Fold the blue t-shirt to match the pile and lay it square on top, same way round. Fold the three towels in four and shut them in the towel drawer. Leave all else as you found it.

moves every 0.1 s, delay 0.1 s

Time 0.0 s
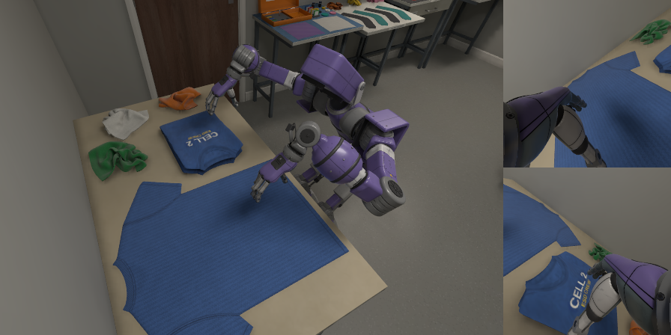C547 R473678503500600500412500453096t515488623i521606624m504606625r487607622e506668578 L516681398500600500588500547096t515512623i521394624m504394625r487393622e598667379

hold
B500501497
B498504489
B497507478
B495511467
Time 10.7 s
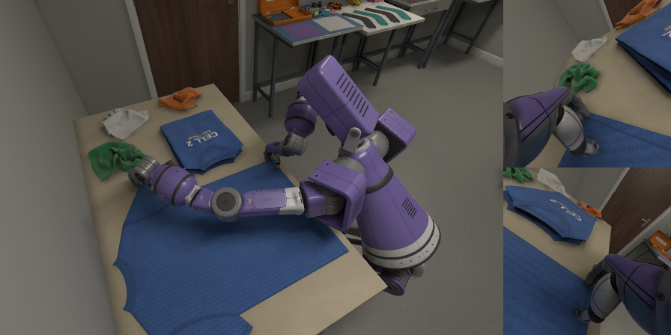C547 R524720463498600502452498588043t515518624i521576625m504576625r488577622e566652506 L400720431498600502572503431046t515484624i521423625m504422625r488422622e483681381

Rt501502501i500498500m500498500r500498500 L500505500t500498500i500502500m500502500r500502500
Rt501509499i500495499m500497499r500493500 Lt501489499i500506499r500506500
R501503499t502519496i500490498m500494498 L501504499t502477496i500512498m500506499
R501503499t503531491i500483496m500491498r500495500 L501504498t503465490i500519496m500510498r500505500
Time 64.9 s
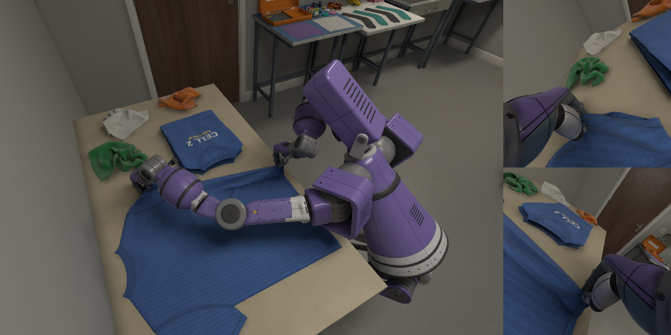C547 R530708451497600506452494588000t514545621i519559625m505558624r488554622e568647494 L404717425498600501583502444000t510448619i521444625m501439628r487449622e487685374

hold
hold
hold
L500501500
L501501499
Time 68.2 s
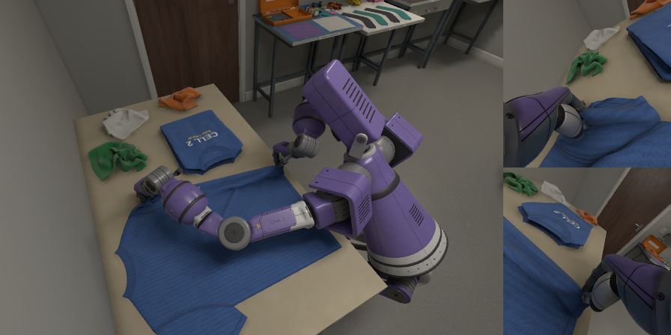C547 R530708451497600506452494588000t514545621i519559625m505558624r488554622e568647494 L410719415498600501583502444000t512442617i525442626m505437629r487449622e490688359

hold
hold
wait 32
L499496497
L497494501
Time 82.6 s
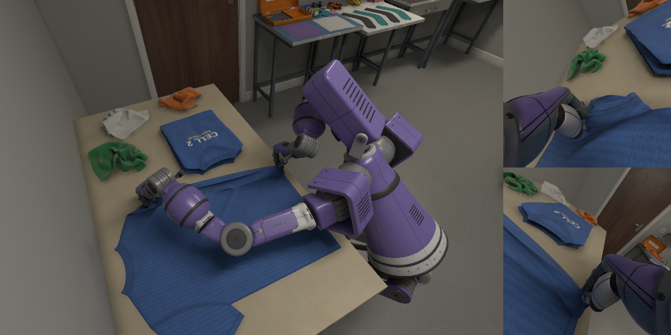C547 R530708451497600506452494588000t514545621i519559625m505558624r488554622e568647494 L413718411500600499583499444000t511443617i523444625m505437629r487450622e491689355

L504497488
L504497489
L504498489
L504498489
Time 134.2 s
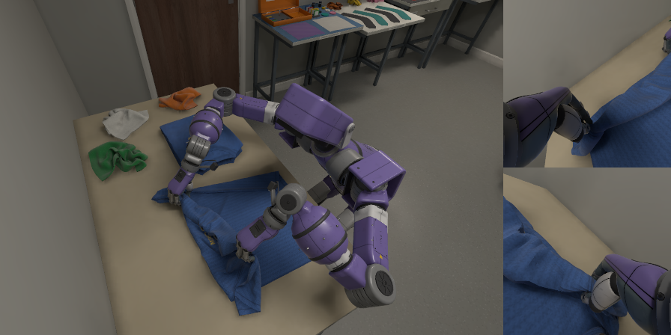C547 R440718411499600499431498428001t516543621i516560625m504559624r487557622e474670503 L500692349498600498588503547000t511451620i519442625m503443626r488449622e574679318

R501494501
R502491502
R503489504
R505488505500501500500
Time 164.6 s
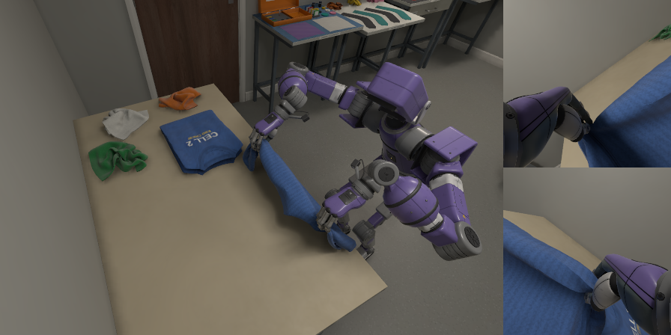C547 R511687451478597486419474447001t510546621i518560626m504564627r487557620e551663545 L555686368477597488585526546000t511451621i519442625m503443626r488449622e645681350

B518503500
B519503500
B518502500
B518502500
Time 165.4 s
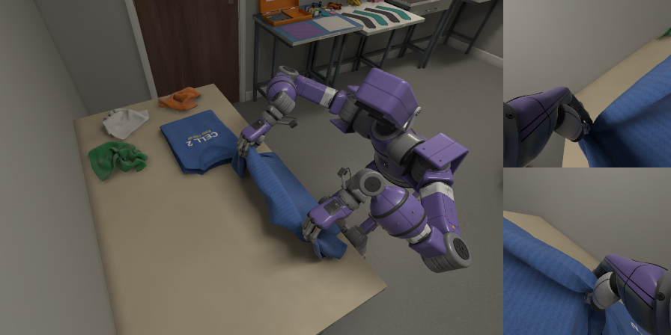C547 R499687442478597486419474447001t510546621i518560626m504564627r487557620e539663537 L544686359477597488585526546000t511451621i519442625m503443626r488449622e633681341

B517502500
B516502500
B515502500
B515502500
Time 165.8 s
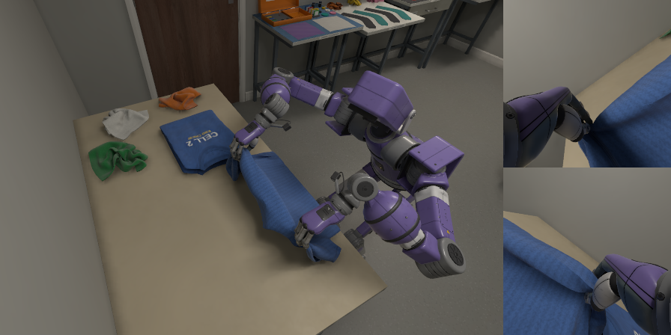C547 R493687438479597486419474447001t510546621i518560626m504564627r487557620e534663533 L538686355477597488585526546000t511451621i519442625m503443626r488449622e628681337

B514502500
Rr501498500 B514502500
B514502500
B513502500
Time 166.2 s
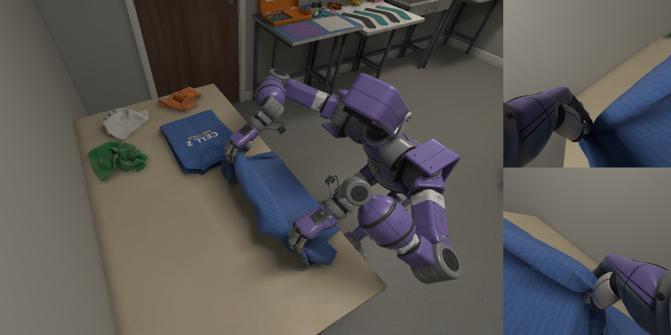C547 R489687435478597486419474447001t510546621i518560626m504564627r488557621e529663529 L533686352477597488585526546000t511451621i519442625m503443626r488449622e623681334

Rr500497499 B512502500
B512501499
Ri502475489 B512501499
B511501500
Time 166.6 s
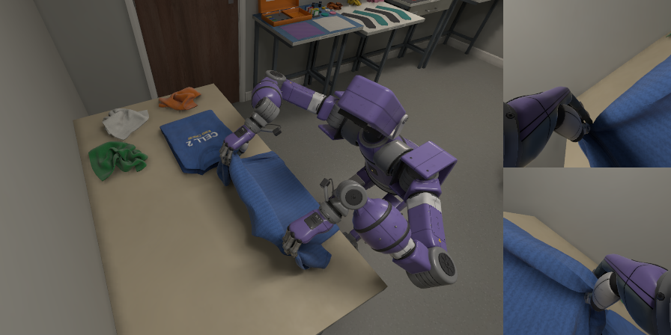C547 R484687432478597486419474447001t510546621i518560626m504564627r488556620e525663526 L529686349477597488585526545000t511451621i519442625m503443626r488449622e618681331

Rr500497499 B510502501
B509501500
B509501500
B509501500
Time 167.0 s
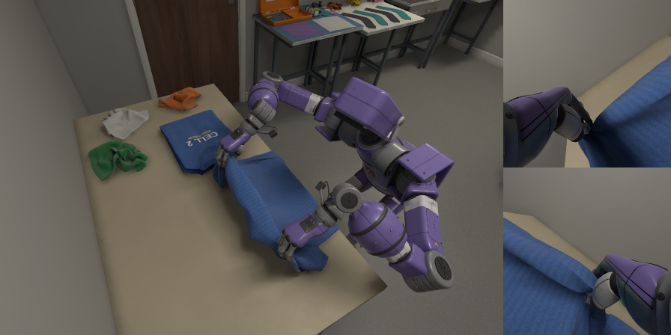C547 R481687430478597486419474447001t510546621i518560626m504564627r487555620e521663524 L526686346477597488585526545000t511451621i519442625m503443626r488449622e615681328

B508501500
B507501500
B506501500
B505501500
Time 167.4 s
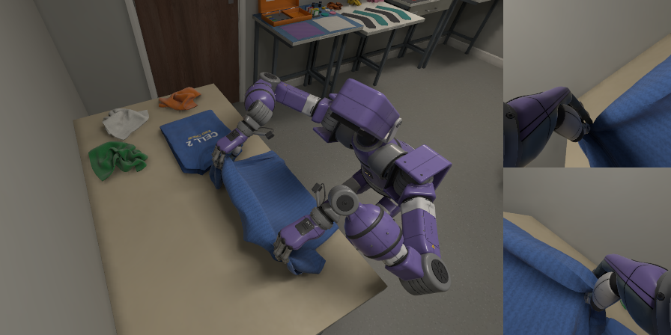C547 R478687428478597486419474447001t510546621i518560626m504564627r487555620e519663522 L523686345477597488585526545000t511451621i519442625m503443626r488449622e612681326

B504501500
B504500500
B503500500
B503500500
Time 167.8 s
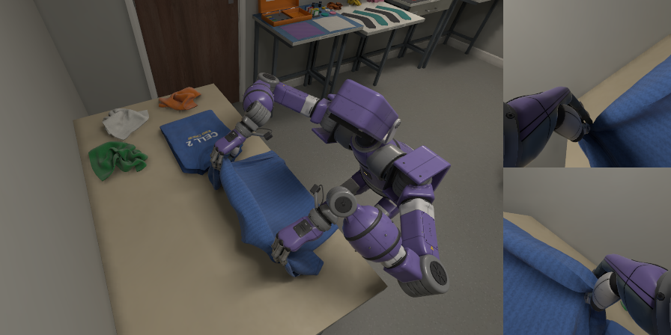C547 R477687427478597486419474447001t510546621i518560626m504564627r487555620e517663520 L522686344477597488585526545000t511451621i519442625m503443626r488449622e611681325

hold
hold
hold
hold
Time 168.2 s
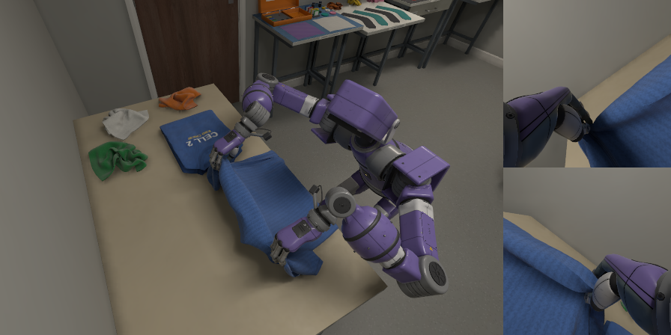C547 R476687426478597486419474447001t510546621i518560626m504564627r487555620e516663520 L521686343477597488585526545000t511451621i519442625m503443626r488449622e610681325

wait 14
R500500498 L497500498
R499501496 L494500495
R498501494 L490501491
R496501493 L488501489
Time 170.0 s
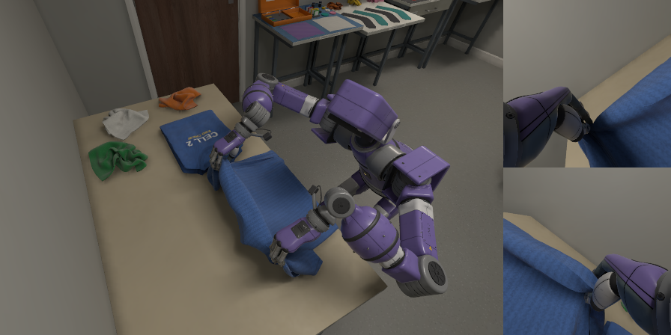C547 R476687426478597486419474447001t510546621i518560626m504564627r487555620e516663519 L520686342477597488585526546000t511451621i519442625m503443626r488449622e609681325

R495502490 L484502486
R494503488 L481502484
R492502487 L480503484
R490502487 L479503484
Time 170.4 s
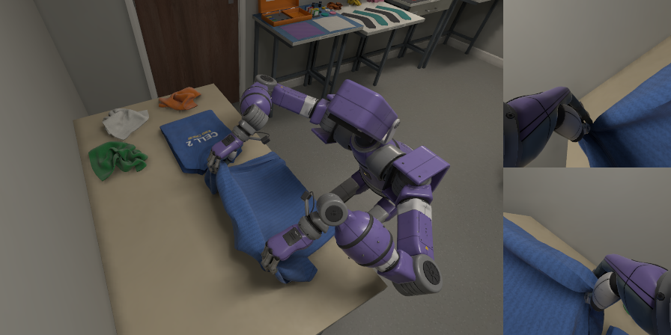C547 R475688422479597486419474447001t510546621i518560626m504564627r487555620e514663516 L514687337478597488585525545000t511451621i519442625m503443626r488449622e606682326

R489502488 L479503484
R488503488 L478502484
R487503489499500501500 L478502485
R486503489499501502500 L479503486499500502500
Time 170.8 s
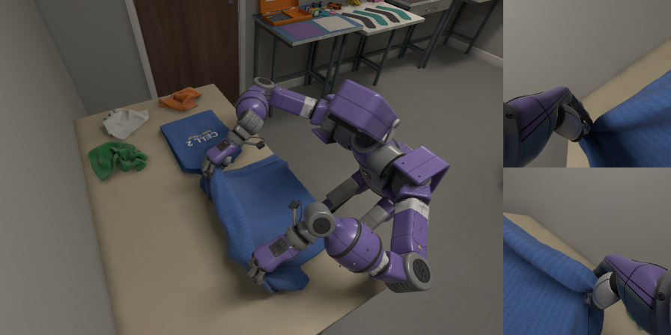C547 R470689417479597486419474447001t510546621i518560626m504564627r487555620e512663510 L505688331478597488585525545000t511451621i519442625m503443626r488449622e601682328

R484503490498502503500 L479504486498500504500e490499504
R484503490497502504500 L479504486497500505500
R482503490497503505500 L479503486497500505500
R482503489497503506500 L479504487497500506500
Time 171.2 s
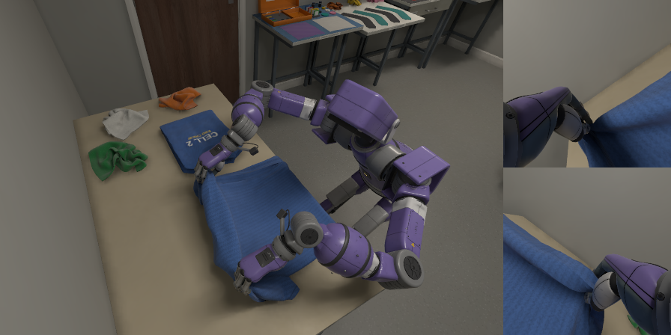C547 R464690412475596484419470449001t510546621i518560626m504564627r487555620e511664506 L496689325474596486584529545000t511451621i519442625m503443626r488449622e597682330

R480503488497503506500 L478505487497500506500
R479503488497503505500 L479505487497499505500
R481503489497502504500 L482504489497499505500
R484502491497502504500r501498500 L485504491498500504500
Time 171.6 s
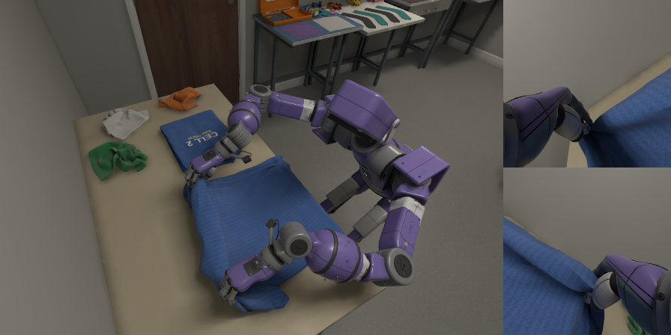C547 R455691408468593482419463454000t510546621i518560626m504564627r487555620e509666501 L487691319468593483582537544000t511451621i519442625m503443626r488449622e592684332

R488501494 L489503494498500503500
R492501495499501503500e499500494 L492501496499500503500
R495501498r500497499e500498498 L495501498
R498499499499500501500
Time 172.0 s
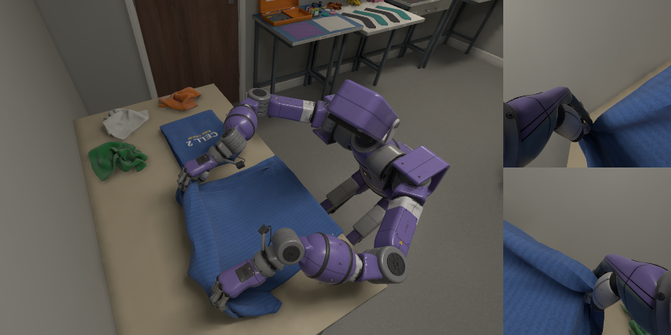C547 R450692405464591480420459456000t510547620i518560626m504564627r488554621e508667497 L482692316464591480580541543000t511451621i519442625m503443626r488449622e590685334

hold
Rr500498499
hold
hold
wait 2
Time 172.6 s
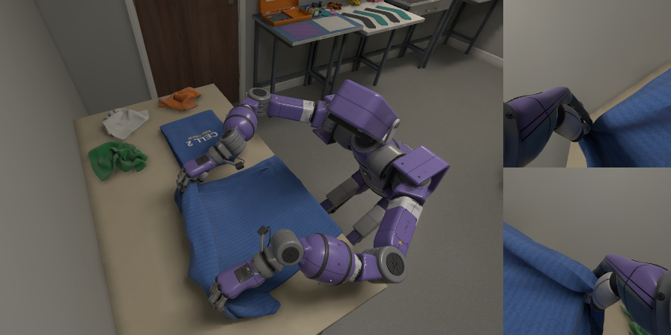C547 R449692404463591480420458457000t510547620i518560626m504564627r488552620e508667497 L481692316463591480580542543000t511451621i519442625m503443626r488449622e589685334

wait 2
B502500500
B504500500
B506500500
R500501500 B507500500
B508500500
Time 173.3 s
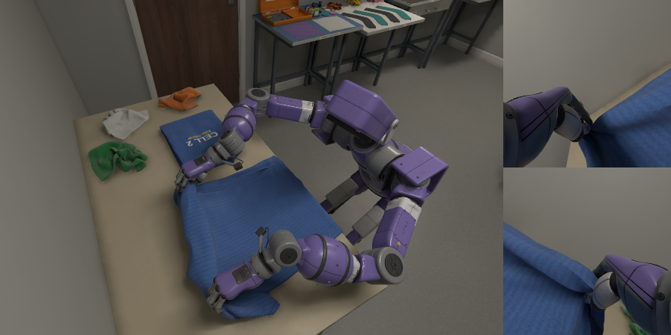C547 R448692404463591480420458457000t510547620i518560626m504564627r488552620e507667496 L480692315463591480580542543000t511451621i519442625m503443626r488449622e588685334

B509500500
B511500500
B513500501
B514500501
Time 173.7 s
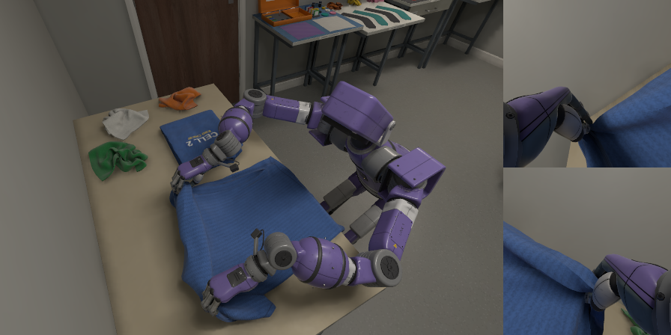C547 R444692402463591480420458457000t510547620i518560626m504564627r488552620e504667495 L476692313463591480580542543000t511451621i519442625m503443626r488449622e585685332

B515500500
B516500500
B517500500
B517500501
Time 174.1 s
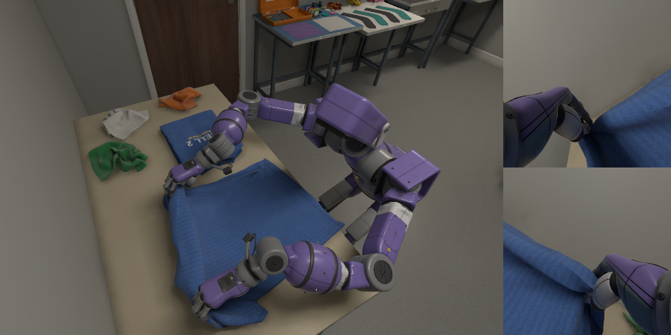C547 R439692398463591480421458457000t510547620i518560626m504564627r488552620e499667492 L471692310463591480580542543000t511451621i519442625m503443626r488449622e580685329

B517500500
B517500500
B517500500
B517500501
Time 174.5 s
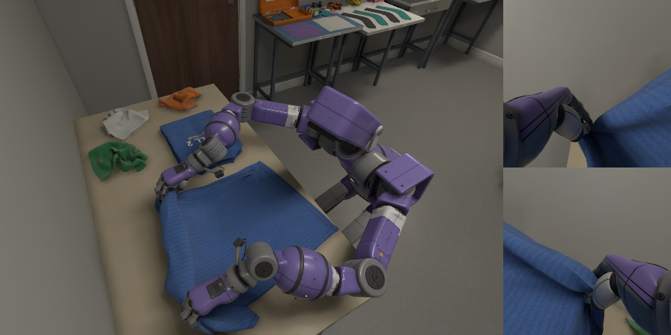C547 R434692395463591480421458457000t510547620i518560626m504564627r488552620e492667488 L466692307463591480580542543000t511451621i519442625m503443626r488449622e574685326

B517500501
B517500500
B517500500
B516500500
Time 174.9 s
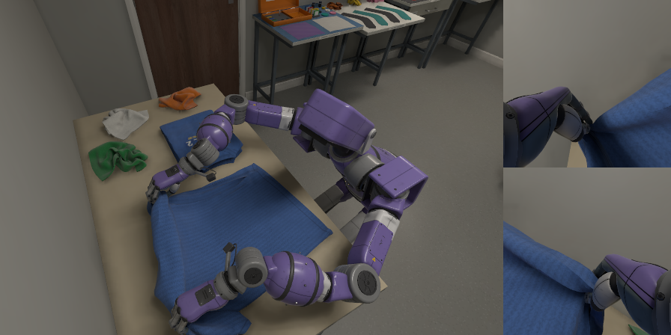C547 R427692391463591480421458456000t510547620i518560626m504564627r488552620e486667485 L459692303463591480580542543000t511451621i519442625m503443626r488449622e568685322

B515500500
B513500500
B512500500
B511500501
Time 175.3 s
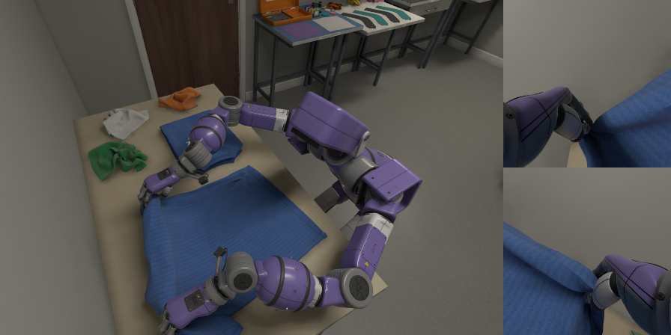C547 R421692388463591480421458456000t510547620i518560626m504564627r488552620e481667482 L453692300463591480580542543000t511451621i519442625m503443626r488449622e562685319

B510500500
B509500500
B507500500
B506500500
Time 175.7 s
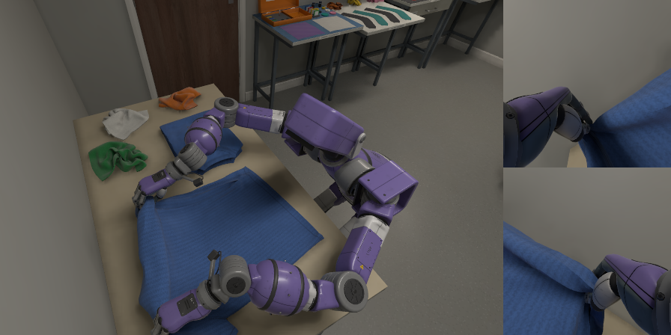C547 R418692386463591480421458456000t510547620i518560626m504564627r488552620e477667480 L450692298463591480580542543000t511451621i519442625m503443626r488449622e559685317

B504500500
hold
hold
hold
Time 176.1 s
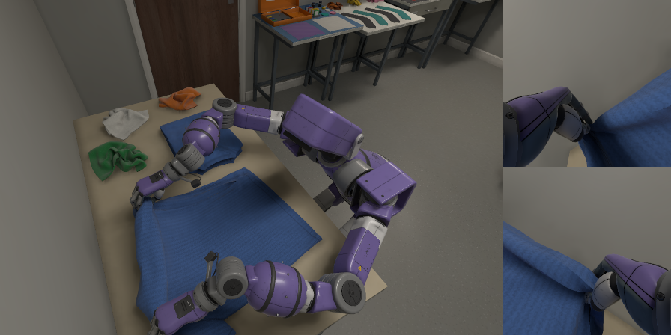C547 R417692386463591480421458456000t510547620i518560626m504564627r488552620e475667479 L449692298463591480580542543000t511451621i519442625m503443626r488449622e557685316

hold
hold
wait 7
R500502500 L500503500
R499505500499500501500 L500506500499500501500
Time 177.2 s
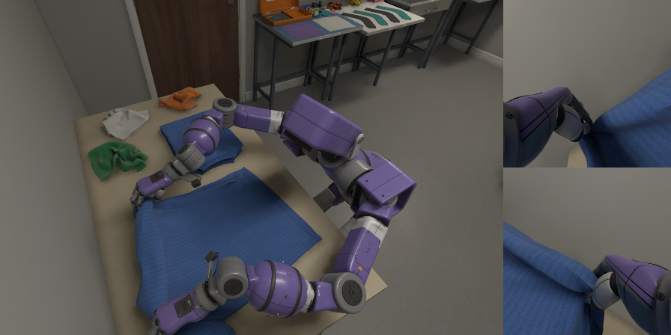C547 R417692386463591480421458456000t510547620i518560626m504564627r488552620e475667479 L449692298463591480580542543000t511451621i519442625m503443626r488449622e557685316

R499509501 L500510500
R499512501499500502500 L500514501499500502500
R499515501499501502500 L500517501499500503500
R500517500499501503500 L500520501499500503500
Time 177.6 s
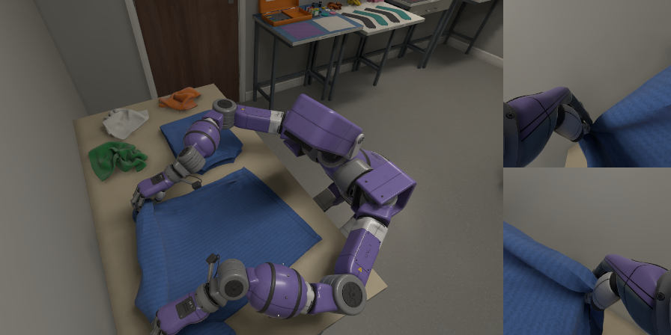C547 R416695386461590479421456457000t510547620i518560626m504564627r488552620e475669480 L449696298461590479579544543000t511451621i519442625m503443626r488449622e558688316

R502519500499500502500 L501520502499501502500
R505518501499500501500 L503521503
R508517502 L506519507
R512516503 L508517509
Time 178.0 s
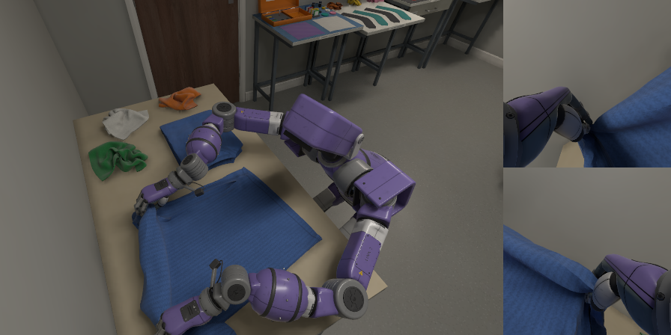C547 R417703386459588478422453458000t510547620i518560626m504564627r488552620e475673481 L449704299459588478578547542000t511451621i519442625m503443626r488449622e561693316

R514515503 L509515511
R515515503500500499500 L509515511500500499500
R514515503502500496500 L509515511502500496500
R514515504504500493500 L509515510504500493500e502500499
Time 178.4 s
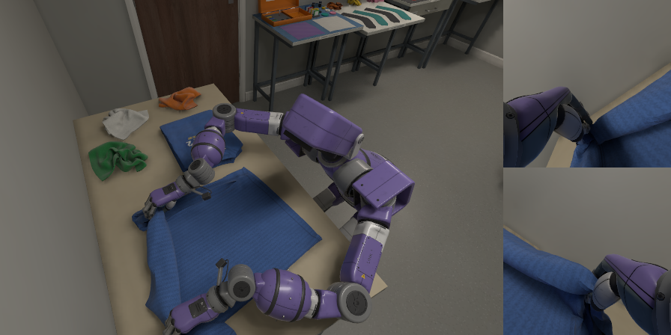C547 R422709387459588478422453458000t510547620i518560626m504564627r488552620e475676483 L453711303459588478578547542000t511451621i519442625m503443626r488449622e565698315

R512512504504500493500 L508512509504500493500e502496498
R511510503503500494500 L507509508503500494500
R508507502503500496500 L505506506502500495500
R505505501502500497500 L504505504502500496500
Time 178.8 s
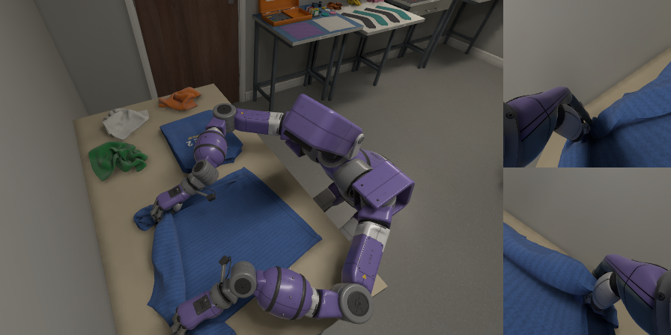C547 R428714389467593482418462456000t510547620i518560626m504564627r488552620e476676483 L456716307467593482582538544000t511451621i519442625m503443626r488449622e566697314

R503502500501500498500
hold
hold
hold
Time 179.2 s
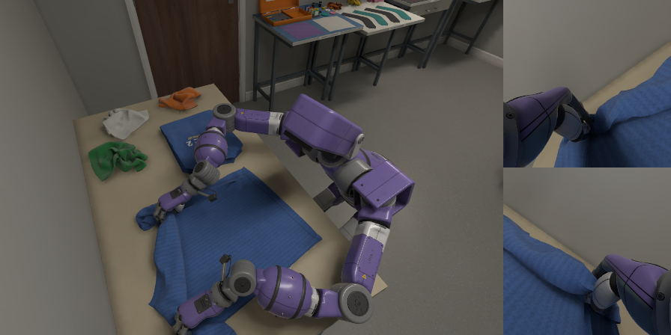C547 R429716389470594484417466456000t510546620i518560626m504564627r488552620e475676483 L458717308470594484583534544000t511451621i519442625m503443626r488449622e565697314

hold
Rt509524487i502477490m500484493
Rt509522489i502479491m500485493
R499500500t509519491i503480492m500486494r500500501 Lt508476487i500521491m502512494
Rt507508498i503487496m501489496r500503501 Lt506489495i501513495m502507496r500497500
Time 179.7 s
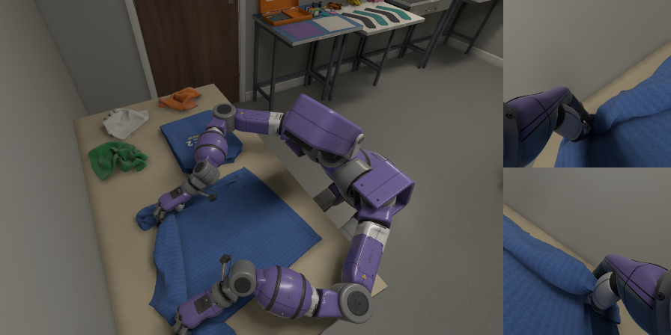C547 R429716389470594484417466456001t510546621i521560626m504564627r488551620e475676483 L458717308470594484583534544000t511451621i520443625m503442626r488449622e565697314

Rt505493502i500498498m500495497r500508502 Lt503508502i498501499m501501498r500493500
Rt505488504i501501500m500496498r500509501 Lt502515504i497493501m500499499r500492500
Rt505488503i500502500r500508501 Lt504517505i498493502
Rt503491502i500502500m500498499r500506501 Lt504513503i498495501
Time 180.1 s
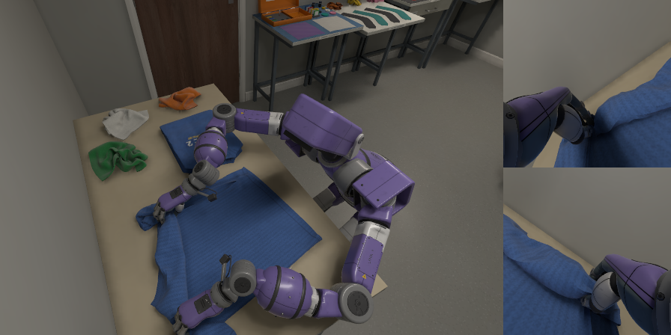C547 R429716389470594484417466456008t515537624i521559625m504561626r488559621e475676483 L458717308470594484583534544003t514461623i522443625m504441625r488442622e565697314

Rt500494500i500504500m500502499r500507501 Lt501506501i499496500m500497500r500497500
Rt499497500i500503500r499506501 L499500500t500501500i500498500
Rm500503499r499505500
Rt499500500 Lr500499500
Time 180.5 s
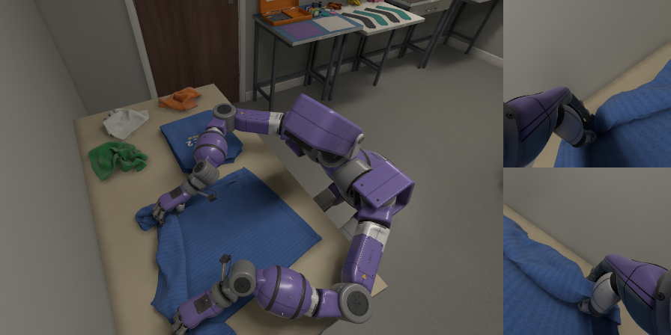C547 R429716389470594484417466456018t516530625i521563625m504563625r488565622e475676483 L457717308470594484583534544015t516469625i521438625m504439625r488439622e565697315

Rt500498500i500503500m500504500r500505500 Lt499502500i500498500m500498500r500497500
hold
Rm500502501r501500500
Rr500497500
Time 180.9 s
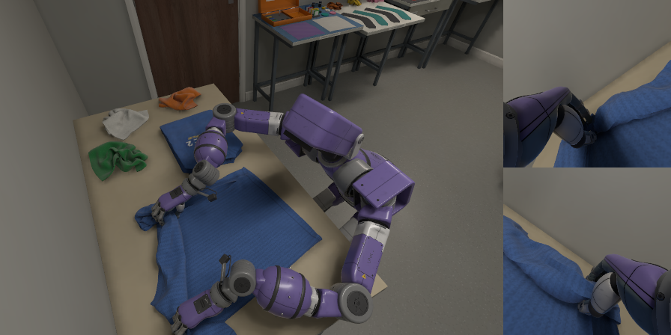C547 R429716389470594484417466456024t515528625i521566625m504567625r487571622e475676483 L457717308470594484583534544018t515470625i521437626m504437625r488436622e565697315

Rt500496500i500503500m500502501r500500499 Lt500503500i500497500m500497500r500497500
R499500500m500502500r500501500
Ri500503500m500502500
hold
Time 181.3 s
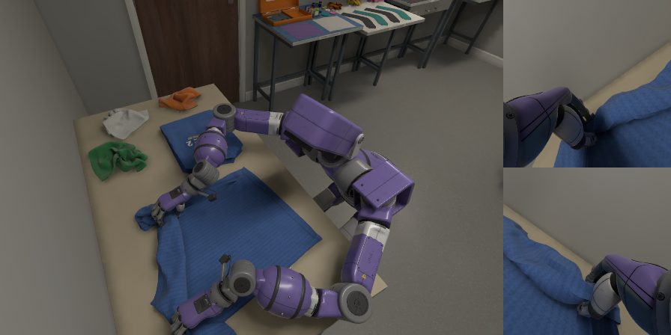C547 R429716389470594484417466456029t515524625i521569626m504569625r487570621e475676483 L457717308470594484583534544024t515473625i521434626m504434625r488433622e565697315

hold
hold
Rt500497500i500503500m500503500r500503500 Lt500502500i500498500m500498500r500498500
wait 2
R500499500r500501500
hold
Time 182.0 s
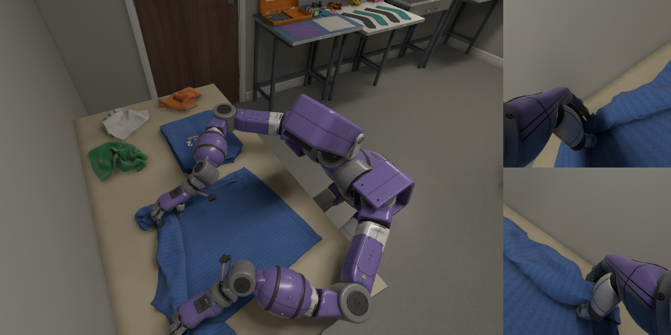C547 R429716389470594484417466456036t515521625i521573626m504572625r487573622e475676483 L457717308470594484583534544028t515475625i521432626m504432625r488431622e565697315

hold
Rt500497500i500503500m500503500r500504500 Lt500503500i500497500m500497500r500497500
hold
hold
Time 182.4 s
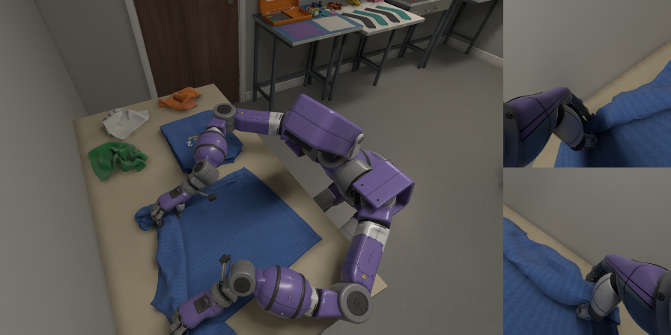C547 R429715389470594484417466456038t515520625i521573626m504573626r487574622e475676483 L457717308470594484583534544029t515475625i521431626m504431625r488430622e565697315

Rm500501500r500501500 L500499500
hold
hold
Rt500496500i500503500m500503500r500503500 Lt501502500i500498500m500498500r500498500
